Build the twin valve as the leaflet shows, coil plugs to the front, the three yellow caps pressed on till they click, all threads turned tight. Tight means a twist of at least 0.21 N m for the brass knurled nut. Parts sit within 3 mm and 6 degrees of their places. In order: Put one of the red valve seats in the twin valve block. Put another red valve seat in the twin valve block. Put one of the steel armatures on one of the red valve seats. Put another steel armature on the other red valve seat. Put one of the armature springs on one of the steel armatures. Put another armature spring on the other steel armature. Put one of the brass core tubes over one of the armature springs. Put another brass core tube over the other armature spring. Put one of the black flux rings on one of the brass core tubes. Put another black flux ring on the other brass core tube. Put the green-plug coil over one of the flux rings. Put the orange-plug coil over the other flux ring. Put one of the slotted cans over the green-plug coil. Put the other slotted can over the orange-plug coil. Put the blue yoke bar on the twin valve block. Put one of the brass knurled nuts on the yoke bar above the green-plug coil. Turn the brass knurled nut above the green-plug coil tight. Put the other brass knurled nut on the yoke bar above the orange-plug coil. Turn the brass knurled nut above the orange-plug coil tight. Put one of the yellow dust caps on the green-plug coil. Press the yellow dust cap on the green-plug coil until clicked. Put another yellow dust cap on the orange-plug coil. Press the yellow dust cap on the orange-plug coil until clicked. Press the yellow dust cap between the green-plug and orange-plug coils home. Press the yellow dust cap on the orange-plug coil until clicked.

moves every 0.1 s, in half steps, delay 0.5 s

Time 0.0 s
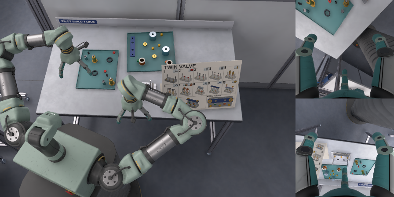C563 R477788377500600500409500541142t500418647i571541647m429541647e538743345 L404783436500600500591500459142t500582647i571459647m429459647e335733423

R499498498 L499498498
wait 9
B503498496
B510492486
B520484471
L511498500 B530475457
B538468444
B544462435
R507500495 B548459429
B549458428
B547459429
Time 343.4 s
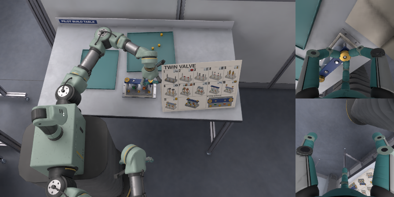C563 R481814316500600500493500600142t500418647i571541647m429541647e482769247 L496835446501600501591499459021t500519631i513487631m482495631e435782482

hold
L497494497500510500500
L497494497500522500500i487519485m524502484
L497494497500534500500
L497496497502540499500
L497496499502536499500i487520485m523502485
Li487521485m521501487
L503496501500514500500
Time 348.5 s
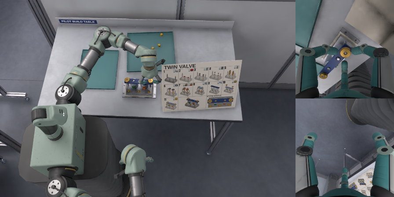C563 R481814316500600500493500600142t500418647i571541647m429541647e482769247 L495832446501600501592499462038t500527633i523487632m477486633e435781482

L457470554501524502500
L481476577501528504500
L506490601502538506500
L519504622503548507500
L527512636501560508500
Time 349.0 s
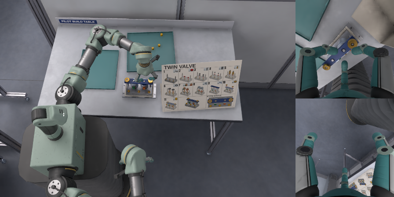C563 R481814316500600500493500600142t500418647i571541647m429541647e482769247 L487826448501600501593499464038t500527633i523487632m477486633e428780485

L527516642502568510500
L526516645502574510500
L526516645502580510500
L527516647502582510500
L528518644500580511500
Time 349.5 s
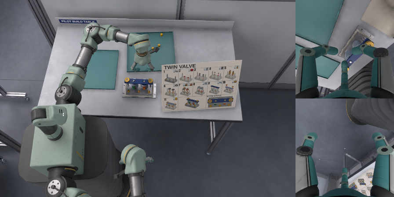C563 R481814316500600500493500600142t500418647i571541647m429541647e482769247 L487824464499600502584502445038t500527633i523487632m477486633e422779486

L527520642500576511500
L525524637500570511500
L522530620499560509500
L519538602499548507500
L514544578500536506500
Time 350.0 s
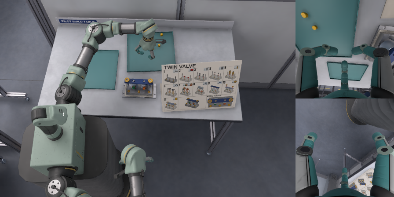C563 R481814316500600500493500600142t500418647i571541647m429541647e481769247 L492828494493600503544506411038t500527633i523487632m477486633e427777484

L510554556501526504500
L504556537
L501552519
L499540507
L497522499500502500500
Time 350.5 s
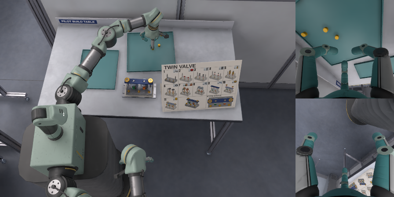C563 R481814316500600500493500600142t500418647i571541647m429541647e481769247 L497835517488599505508506401038t500527633i523487632m477486633e444778477

hold
hold
L495498493
hold
hold
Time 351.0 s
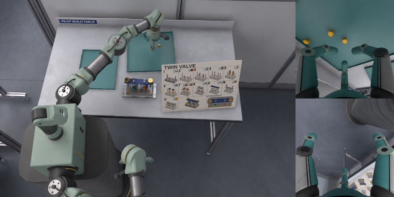C563 R481814316500600500493500600142t500418647i571541647m429541647e481769247 L498844523487599507502507400038t500527633i523487632m477486633e452785471

hold
Lt500496501i494503502m506504502
Lt500488501i493504503m495498505
Lm486492505
Li494504502m486492504
Lt500498501i497502503m485492503
Li499501503m485491502
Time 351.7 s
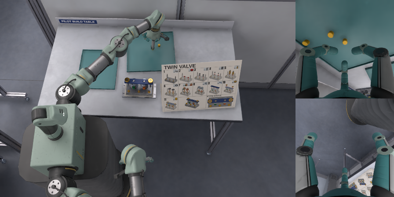C563 R481814316500600500493500600142t500418647i571541647m429541647e481769247 L498845523487599506501506400038t500527633i523487633m477486633e454786470

Lt500501502i501499504m485491501
Li502498504m485491500
Li503498504m484491499
Li504498504m486492498
Li504498504m488493498
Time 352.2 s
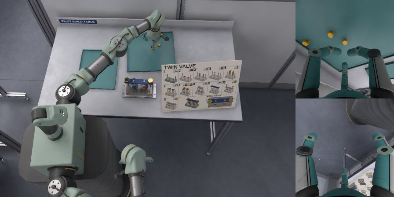C563 R481814316500600500493500600142t500418647i571541647m429541647e481769247 L498845523487599506501506400035t500516634i515491637m462478640e454786470

Lt500501501i504498504m491495499
Lt500503504m493496500
Lt500504506m494497500
Lt500505506m494497500
Lt500506506m494497500
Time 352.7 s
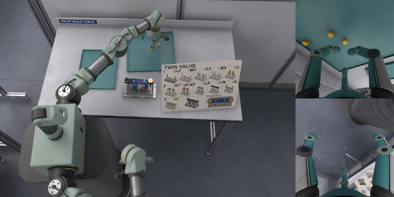C563 R481814316500600500493500600142t500418647i571541647m429541647e481769247 L498845523487599506501506400057t500516636i519489644m439465639e454786470

Lt500510505i503498500m505503506
Lt500508503m498498501
Lm492495497
Lm488493495
Lm490495495
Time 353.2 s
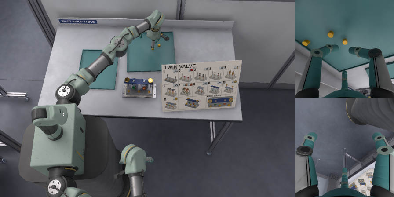C563 R481814316500600500493500600142t500418647i571541647m429541647e481769247 L498845523487599506501506400071t500522643i523487647m428459639e454786470

Lm493496496
Lm493496497
Lm495497498
Lm495497497
Lm494497496
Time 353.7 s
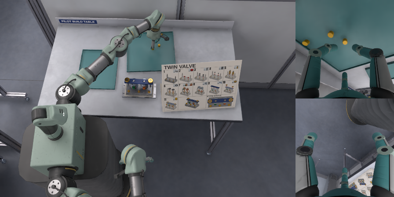C563 R481814316500600500493500600142t500418647i571541647m429541647e481769247 L498845523487599506501506400086t500530647i526485647m420453638e454786470

Lm494497496
Lm495497496
Lm495497496
Lm497498497
hold
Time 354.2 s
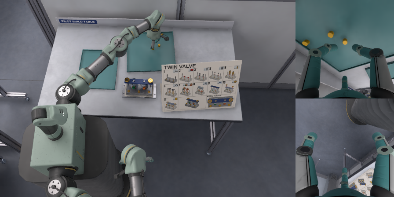C563 R481814316500600500493500600142t500418647i571541647m429541647e481769247 L498845523487599506501506400093t500530647i526485647m411449633e454786470

hold
Lt500496500i497502500
hold
hold
hold
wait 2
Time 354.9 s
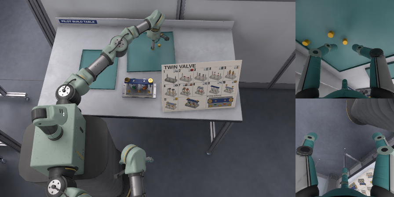C563 R481814316500600500493500600142t500418647i571541647m429541647e481769247 L498845523487599506501506400099t500530647i526485647m403444627e454786470

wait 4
L494508496502506499500
L494522496502514499500
L492536497
L494544496499510498500
L494542496
L496534495
hold
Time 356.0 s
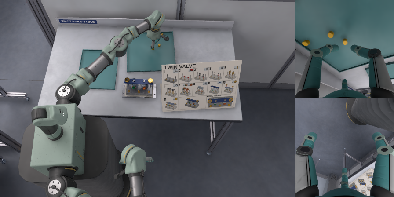C563 R481814316500600500493500600142t500418647i571541647m429541647e481769247 L498846523487599507499507400094t500527647i523487647m403444627e452786471

L496508495
L496500495
hold
hold
hold
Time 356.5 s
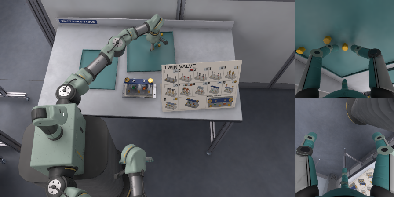C563 R481814316500600500493500600142t500418647i571541647m429541647e481769247 L498854523488599507494507400094t500527647i523487647m403444627e451790473

hold
hold
Lt500492500i495503501
hold
Lt500492500i494503500
Li495503499
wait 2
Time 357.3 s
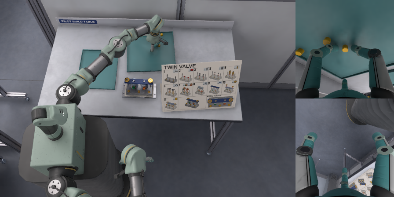C563 R481814316500600500493500600142t500418647i571541647m429541647e481769247 L498854523488599507494507400092t500525647i522487647m403444627e451790473

hold
hold
Lt500500499i499501499
Li498501499
Lt500500498i498501498
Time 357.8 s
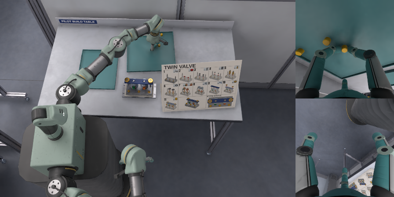C563 R481814316500600500493500600142t500418647i571541647m429541647e481769247 L498854523488599507494507400082t500517647i516491647m403444627e451790473

hold
hold
Lt500499500i500501500
L496494495t500497501i500501501
L495480493t500494500i500502501
L494464491t500494500i499502501
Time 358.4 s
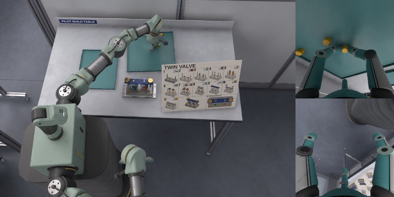C563 R481814316500600500493500600142t500418647i571541647m429541647e481769247 L498854523488599507494507400082t500518646i514491646m403444627e451790473

L490440480500506500500t500496501
L485422467500510500500
L475416448500518500500
L466420427499524498500
L460428411499532498500
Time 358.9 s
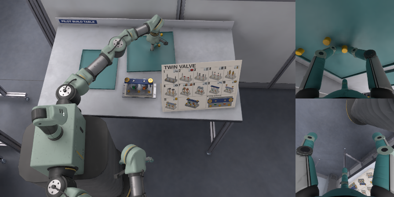C563 R481814316500600500493500600142t500418647i571541647m429541647e481769247 L498854523488599507494507400081t500516646i515491647m403444627e451790473

L454434391497540499500
L447440375497550499500
L443444363497558499500
L440446356497562499500
L439448354497566499500
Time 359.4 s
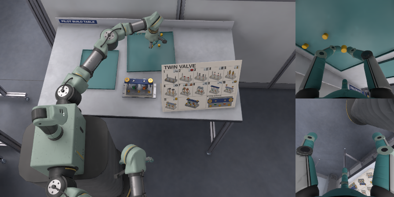C563 R481814316500600500493500600142t500418647i571541647m429541647e481769247 L495841516489599508486507401081t500514648i516491648m403444627e435779481

L439448354498568501500
L439450354500568500500
L439452354501568502500
L439458352501566502500
L437466353501564502500
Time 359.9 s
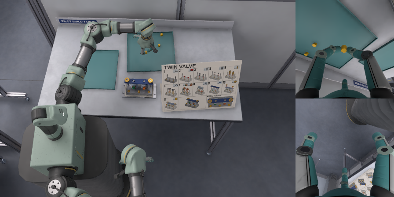C563 R481814316500600500493500600142t500418647i571541647m429541647e481769247 L486830493494599510454507411081t500514648i516491648m403444627e418777487

L437484353501558502500
L439508359503552501500e528478489
L448540376501542502500
L458568401501532502500
L471584432499520503500
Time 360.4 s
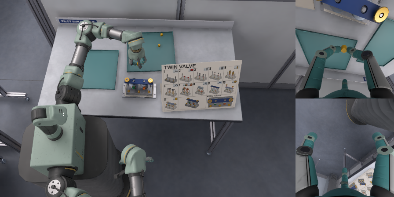C563 R481814316500600500493500600142t500418647i571541647m429541647e482769247 L475822466499599513422507438081t500514648i516491648m403444627e413775488

L482584460
L490570480
L494552491
L496532495
hold
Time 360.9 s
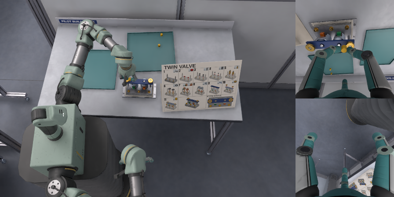C563 R481814316500600500493500600142t500418647i571541647m429541647e482770247 L466826443503599515407508464081t500514648i516491648m403444627e418774487

hold
L499498498
hold
hold
hold
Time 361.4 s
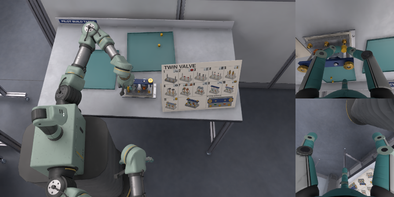C563 R481814316500600500493500600142t500418647i571541647m429541647e482769247 L464838440503599514406507467081t500514648i516491648m403444627e419778487

L499498498
L498506501496500500500
L496514501492500497500
L494518502
L494516502495500498500
L496516500
L497518499
L499514498
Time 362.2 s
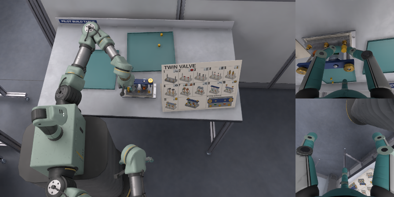C563 R481814316500600500493500600142t500418647i571541647m429541647e482769247 L465839440503599513406507467081t500514648i516491648m403444627e419778487

hold
hold
hold
hold
Lt500505499i505497500
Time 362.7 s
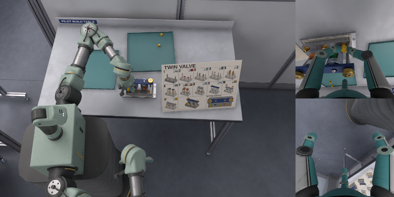C563 R481814316500600500493500600142t500418647i571541647m429541647e481770247 L464843440504599510406507467081t500514648i516491648m403444627e417781488

Li504498499
Lt500505498i504498499
Lt500506498i505497499
Lt500508500i503498500
Lt500507501
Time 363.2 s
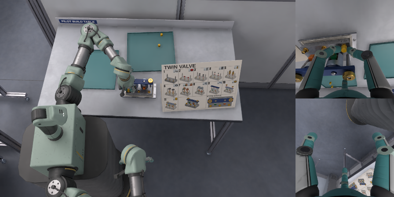C563 R481814316500600500493500600142t500418647i571541647m429541647e482770247 L464844440504599510406507467081t500514648i516491648m403444627e417781488

Li501500500
hold
hold
L497484499
L497472497500498500500
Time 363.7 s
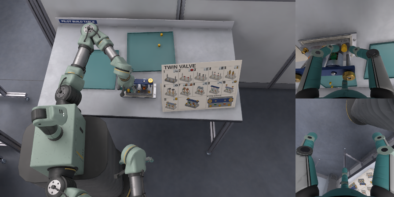C563 R481814316500600500493500600142t500418647i571541647m429541647e482769247 L464844440504599510406507467091t500523646i522487647m403444627e417781488

L499468496494492502500
L500472496488484503500
L502478495484480504500
L500484496483478505500
L500488496486484503500
hold
